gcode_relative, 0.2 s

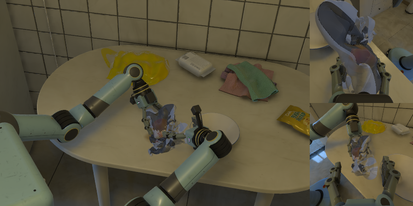R 651 57 183, 3 88 -48, 100 -7 -5, 100. L 642 160 100, 7 -69 -72, -100 -10 0, 70. Camera 15 -733 1234, 41 61 -68, 83 -55 1

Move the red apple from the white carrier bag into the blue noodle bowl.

T1 G91 G1 X-1.1 Y-1.3 Z-1.5 A4.7 B-2.1 C1.1 S100.5
T2 G91 G1 X-0.2 Y1.4 Z0.6 A0.0 B0.0 C0.0 S61.2
